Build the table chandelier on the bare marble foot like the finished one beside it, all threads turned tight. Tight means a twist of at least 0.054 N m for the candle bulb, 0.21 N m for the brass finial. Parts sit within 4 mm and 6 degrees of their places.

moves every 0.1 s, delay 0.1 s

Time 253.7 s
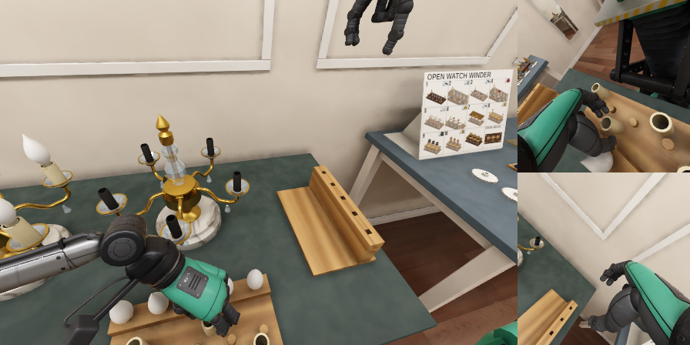C540 R552514361500600500457500590066t515506624i524587625m506587625r490540566l479539559e606510282 L480613278501600500404501527042t515482624i524425626m506425625r490460566l478461560e387558245 E486532

Lt500497500i500504500m500503500r500501500
Lt500499500i500501500m500501500r500500501
Lt500494499i500503499m500503499r500499499l500500499
Lt499500500i500501500m500501500r500499500l500499500
Lt500497500i500503500m500502500r500500499
L500500499t500497500i500504500m500504500r500500501l500500501
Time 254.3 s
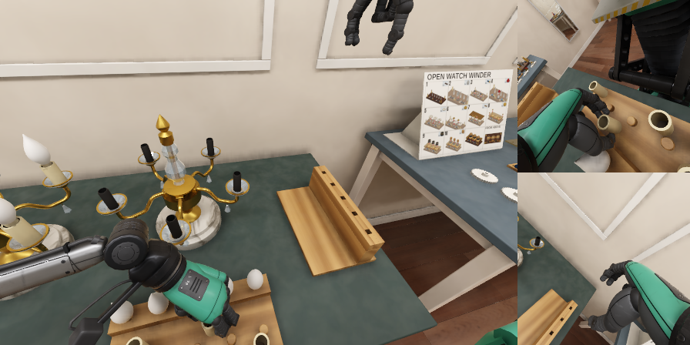C540 R552514361500600501457500590066t515506624i524587625m506587625r490540566l479539559e606510282 L480616278501600500404501527035t515478624i524429625m506429625r490460566l479461559e387559245 E486532

Lt500491500i500505500m500505500
Lt500491500i500504500m500505500
L500500500t500497500i500504500m500504500
Lt500501500i500501500m500501500
Lt501496499i500502499m500502499r500500499l500500499
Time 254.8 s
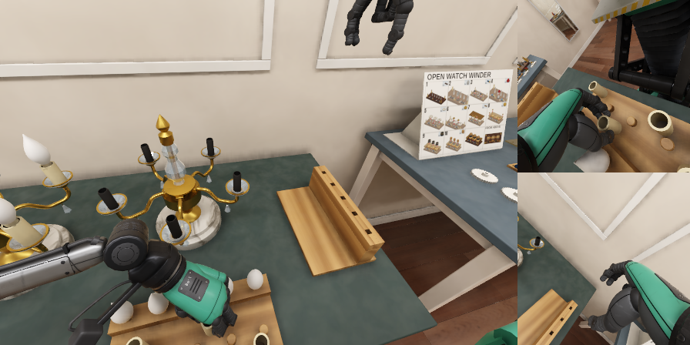C540 R552514361500600501457500590066t515506624i524587625m506587625r490540566l479539559e606510282 L480616278501600500404501527023t515472624i524435625m506434625r490460567l479461560e387559245 E486532

Lt501489498i499503499m500503499r500500497l500500497
Lt501486496i499505498m500505498l501500497
Lt501488497r500500497
Lt501488497i499507499m500506498r500500497l501499497
Lt501489497i499507499r500500497
